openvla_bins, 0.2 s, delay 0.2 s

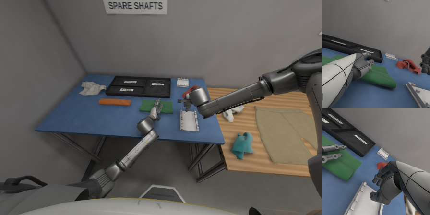R 171 0 732, 0 66 75, 9 -75 66, 26, tips 15 30 134, 25 72 135, 7 72 135, -12 72 132. L 32 30 806, 74 10 66, 30 83 -46, 39, tips 31 -105 101, 29 -155 105, 5 -165 110, -19 -158 103. Base. Head 5 48. Camera 630, 0 -67 -75

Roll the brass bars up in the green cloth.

128 128 128 128 128 128 65 128 128 128 128 128 128 128 128 128 128 128 128 128 123 122 128 128 128 96 128 128 128 128 128 128 128 128 128 128 128 128 128 128 128 128 128
